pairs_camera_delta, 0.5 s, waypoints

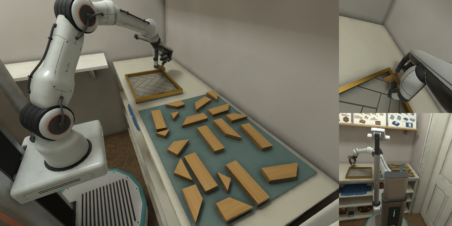R -59 -328 1107, 0 79 61, 54 -51 67, 20, tips 24 38 155, 24 95 157, 9 64 89, -15 61 80, -31 60 72. Base. Camera 1326, 0 -79 -61

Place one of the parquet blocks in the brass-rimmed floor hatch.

position x=-12 y=+0 z=+22 rotation rx=+0.7 ry=-3.0 rz=-2.0 grip=-15 thumb thumb_x=+1 thumb_y=+12 thumb_z=-4 index index_x=+2 index_y=-12 index_z=-5 middle middle_x=+0 middle_y=+0 middle_z=+1 ring ring_x=+0 ring_y=+0 ring_z=+0 little little_x=+1 little_y=+0 little_z=+0 | base forward=+0 left=+0 turn_left=+0.0
